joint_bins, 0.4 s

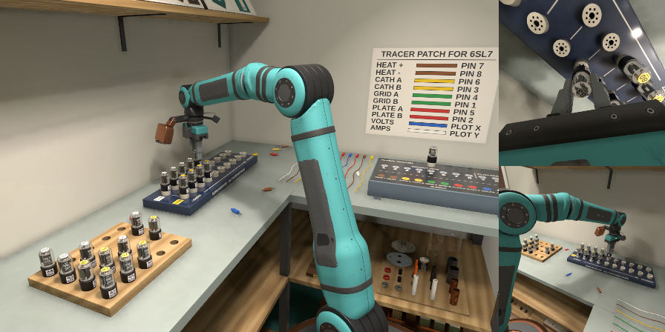R joints 46 14 88 0 78 -90, 573 -536 109, 0 0 -100, -69 72 0, 28. Base. Camera 227 745 514, 11 -94 -33, -99 -11 -2

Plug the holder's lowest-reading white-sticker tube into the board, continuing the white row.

129 128 130 128 126 127 0 128 128 128
